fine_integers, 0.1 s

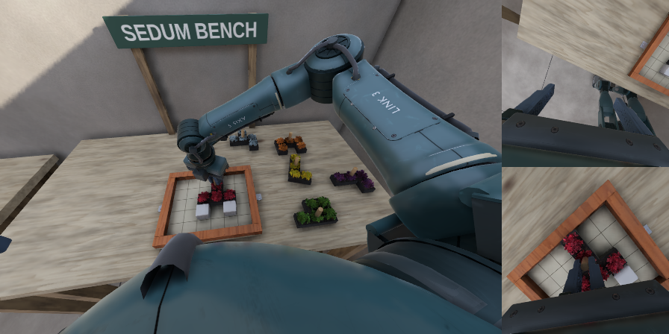R 459 -31 921, 15 -12 -98, -64 -77 0, 13. L 309 361 1095, 0 0 -100, 0 -100 0, 110. Base. Head -20 48. Camera 102 -27 1357, 63 -23 -74, -34 -94 0
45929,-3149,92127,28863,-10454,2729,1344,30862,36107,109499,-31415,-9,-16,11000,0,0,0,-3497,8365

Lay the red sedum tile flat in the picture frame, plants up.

46030,-3184,91529,28870,-10458,2651,2544,30961,36115,109494,-31416,-11,1,11000,0,3,1,-3484,8367
